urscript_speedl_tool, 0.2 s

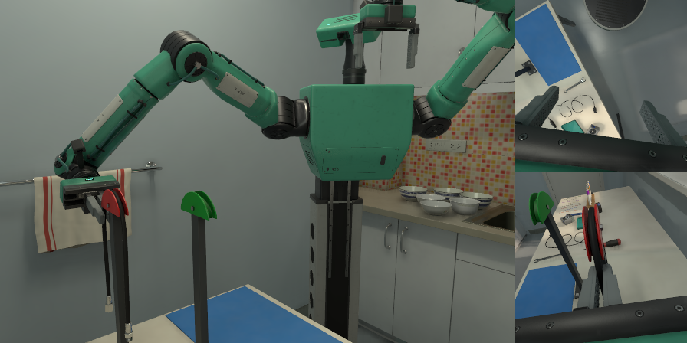R -307 201 732, 59 37 -72, -77 -1 -64, 6. L 289 -112 882, 0 100 0, 100 0 7, 110. Camera 499, 0 15 99, 100 0 0

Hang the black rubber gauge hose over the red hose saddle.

speedl(in_tool([-0.002, -0.003, 0.046, 0.02, 0.28, 0.02]), a=5) # right
rq_move(255) # right
speedl(in_tool([0.000, 0.000, 0.000, 0.00, 0.00, 0.00]), a=5) # left
rq_move(0) # left
